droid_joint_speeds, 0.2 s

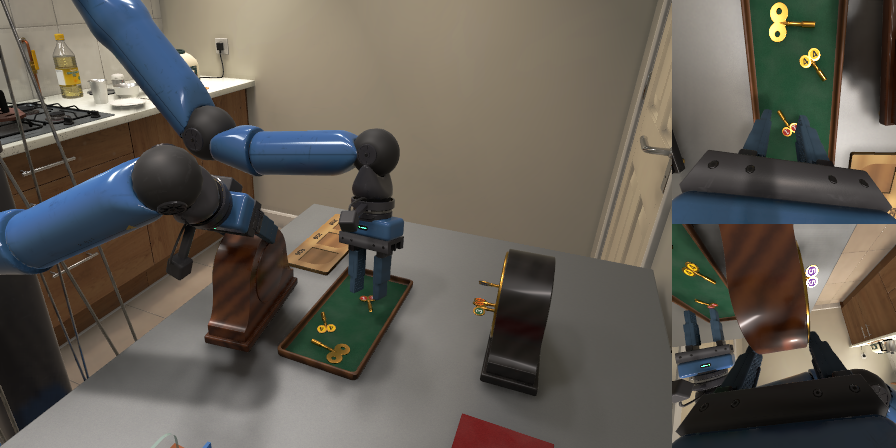R joints -17 17 99 50 -100 -65, 484 81 156, -10 76 -64, -99 -13 0, 65. L joints 0 35 63 12 -94 78, 651 173 44, 6 -20 -98, -97 22 -10, 36. Torso joints 717. Base. Camera 892 -471 493, -38 82 -44, 91 42 0

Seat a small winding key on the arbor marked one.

[0.00, 0.00, 0.00, 0.00, 0.00, 0.00, 0.39, 0.18, -0.16, 0.22, 0.46, 0.08, -1.84, 0.56, 0.000, 0.000, 0.000, 0.00]
